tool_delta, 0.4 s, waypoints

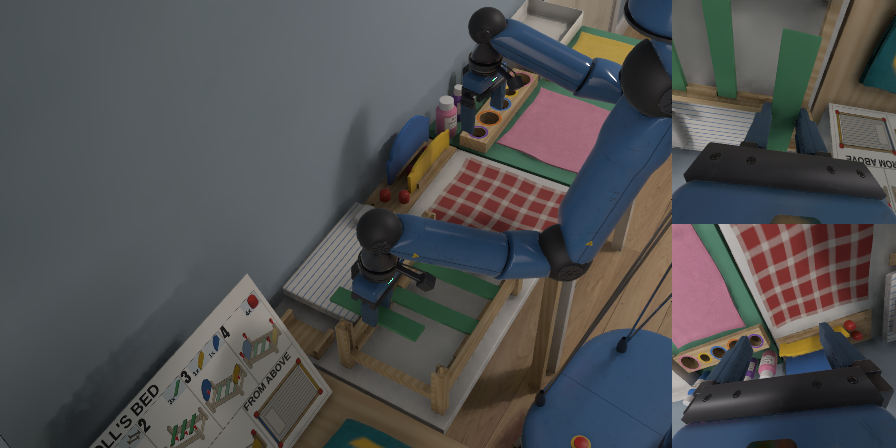R 221 1125 1379, 0 100 0, -69 0 -73, 94. L -30 1170 895, -7 100 5, -56 0 -83, 35. Base. Camera 1312, -6 72 69, 100 9 0

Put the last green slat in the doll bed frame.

R500500500 L560483536500500499465
